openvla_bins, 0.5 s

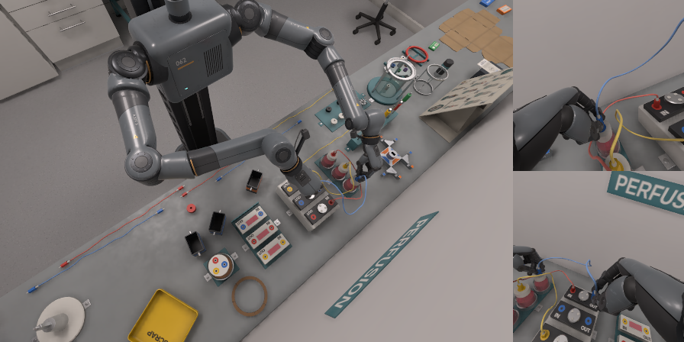R 181 43 802, 24 18 95, 60 74 -29, 0, tips 17 43 123, 25 62 127, 6 34 114, -14 43 56. L 407 15 970, -31 63 71, -61 -71 36, 0, tips 16 -49 120, 25 -67 128, 6 -34 115, -14 -43 56. Base. Camera 1780, 6 -40 -92

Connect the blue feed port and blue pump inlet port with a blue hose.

128 128 128 128 128 128 0 128 128 128 128 128 128 128 128 128 128 128 128 127 130 132 128 128 128 0 128 128 128 128 128 128 128 128 128 128 128 128 128 128 128
